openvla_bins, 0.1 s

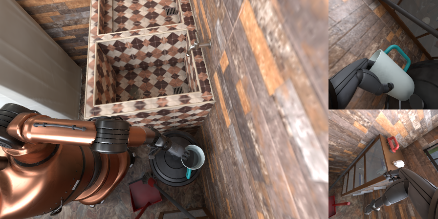R -175 352 335, 6 34 94, 78 57 -26, 81, tips 13 -10 103, 18 89 104, 3 90 105, -11 90 102. L 89 244 840, 34 48 81, -86 -20 48, 30, tips 12 -19 104, 18 -63 105, 3 -60 105, -10 -60 102. Camera 987, -6 -34 -94

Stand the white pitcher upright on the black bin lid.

128 128 128 128 128 128 255 128 128 128 128 128 128 128 128 128 128 128 128 127 125 119 128 128 128 106 128 129 128 128 128 128 128 127 128 128 127 128
